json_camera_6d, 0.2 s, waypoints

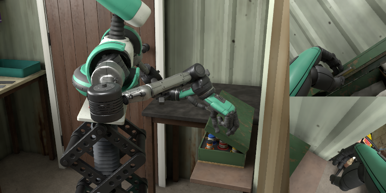R 266 114 1175, 3 94 35, 92 11 -37, 22, tips 15 29 124, 24 65 126, 7 65 126, -10 40 66, -21 39 59. L 275 40 1470, 76 64 -6, -54 69 48, 12, tips 15 -33 125, 24 -60 125, 7 -60 126, -9 -40 66, -21 -39 59. Base. Camera 1487, -3 -94 -34
{"right": {"position": [0.266, 0.114, 1.175], "rotation": [0.388, -0.331, 0.860, 0.921, 0.107, -0.374], "gripper": 0.022, "thumb": [0.015, 0.029, 0.124], "index": [0.024, 0.065, 0.126], "middle": [0.007, 0.065, 0.126], "ring": [-0.010, 0.040, 0.066], "little": [-0.021, 0.039, 0.059]}, "left": {"position": [0.275, 0.040, 1.470], "rotation": [-0.347, 0.331, -0.878, -0.544, 0.692, 0.476], "gripper": 0.012, "thumb": [0.015, -0.033, 0.125], "index": [0.024, -0.060, 0.125], "middle": [0.007, -0.060, 0.126], "ring": [-0.009, -0.040, 0.066], "little": [-0.021, -0.039, 0.059]}, "base": [0.000, 0.000, 0.000]}

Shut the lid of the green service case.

{"right": {"position": [0.267, 0.114, 1.175], "rotation": [0.380, -0.330, 0.864, 0.924, 0.104, -0.367], "gripper": 0.022, "thumb": [0.015, 0.029, 0.124], "index": [0.024, 0.066, 0.126], "middle": [0.007, 0.065, 0.126], "ring": [-0.010, 0.040, 0.065], "little": [-0.021, 0.039, 0.059]}, "left": {"position": [0.269, 0.052, 1.477], "rotation": [-0.347, 0.327, -0.879, -0.507, 0.723, 0.469], "gripper": 0.011, "thumb": [0.016, -0.034, 0.124], "index": [0.024, -0.060, 0.125], "middle": [0.007, -0.060, 0.126], "ring": [-0.009, -0.040, 0.066], "little": [-0.021, -0.038, 0.059]}, "base": [0.000, 0.000, -0.001]}
